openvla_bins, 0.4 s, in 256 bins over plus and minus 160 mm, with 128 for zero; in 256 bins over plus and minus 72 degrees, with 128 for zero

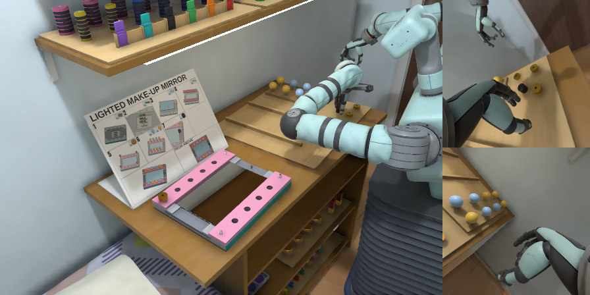R 548 -359 1589, 4 83 55, -79 -31 53, 34, tips 15 6 105, 18 73 105, 4 32 88. L 447 -147 1410, 4 84 55, -9 55 -83, 38, tips 13 -14 105, 17 -64 105, 4 -65 106. Base. Camera 754, -5 -83 -56

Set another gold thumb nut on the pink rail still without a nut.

128 128 128 128 128 128 107 128 128 128 128 128 128 128 128 128 167 117 153 129 138 134 120 128 128 128 128 128 128 128 128 128 128 128 128
